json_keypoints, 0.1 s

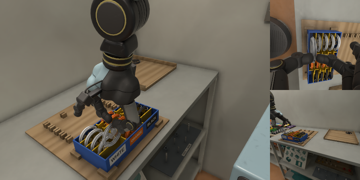R 462 240 1023, 22 3 -97, 97 11 23, 4, tips 0 -15 158, 30 95 176, 0 12 160, -30 95 177. Base. Camera 136 476 1339, 62 -62 -49, -73 -68 -5
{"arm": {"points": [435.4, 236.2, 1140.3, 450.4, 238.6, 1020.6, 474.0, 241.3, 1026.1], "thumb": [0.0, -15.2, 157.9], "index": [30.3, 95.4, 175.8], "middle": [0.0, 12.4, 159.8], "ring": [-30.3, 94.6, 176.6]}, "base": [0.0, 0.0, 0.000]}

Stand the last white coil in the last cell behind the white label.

{"arm": {"points": [435.3, 236.4, 1132.1, 452.4, 239.0, 1012.9, 472.1, 241.4, 1017.5], "thumb": [0.0, -8.2, 153.8], "index": [30.3, 95.0, 176.0], "middle": [0.0, 1.5, 153.8], "ring": [-30.3, 94.5, 176.6]}}
